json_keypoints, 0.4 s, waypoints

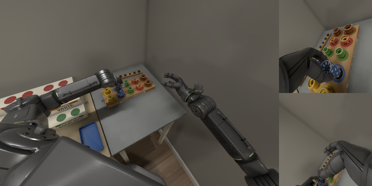R 527 60 254, 2 100 0, 98 -2 -17, 55, tips 12 6 104, 20 73 106, 6 73 105, -9 34 55, -18 32 50. L 502 319 97, 0 -3 -100, -97 -25 1, 34, tips 13 -14 104, 20 -61 105, 5 -62 105, -8 -36 47, -19 -35 42. Base. Head 22 51. Camera 125 30 618, 59 24 -77, 37 -93 0
{"right": {"points": [524.1, -60.3, 253.7, 489.7, 60.4, 260.1, 563.4, 58.9, 247.2], "thumb": [12.4, 5.5, 104.3], "index": [20.2, 73.2, 105.6], "middle": [5.5, 72.7, 105.1], "ring": [-8.6, 33.5, 55.5], "little": [-18.1, 32.4, 50.4]}, "left": {"points": [502.2, 322.7, 217.2, 475.6, 311.8, 97.6, 528.4, 325.3, 97.0], "thumb": [13.0, -14.3, 104.4], "index": [20.5, -61.2, 105.2], "middle": [5.0, -61.6, 105.5], "ring": [-8.2, -36.0, 46.7], "little": [-18.5, -35.4, 42.2]}, "base": [0.0, 0.0, 0.000], "head": [0.383, 0.884]}

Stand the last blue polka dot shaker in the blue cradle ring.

{"right": {"points": [523.8, -60.3, 253.8, 489.3, 60.4, 260.2, 563.0, 58.9, 247.3], "thumb": [12.4, 5.3, 104.3], "index": [20.2, 73.4, 105.6], "middle": [5.5, 72.2, 105.0], "ring": [-8.6, 33.6, 54.9], "little": [-17.9, 32.3, 50.5]}, "left": {"points": [500.9, 317.1, 212.0, 481.6, 312.2, 92.0, 520.4, 322.1, 92.1], "thumb": [14.7, -35.6, 99.4], "index": [19.2, -51.7, 103.1], "middle": [4.7, -51.1, 102.3], "ring": [-8.3, -35.7, 46.9], "little": [-18.3, -35.5, 42.2]}, "base": [-0.2, -0.1, 0.000], "head": [0.381, 0.884]}
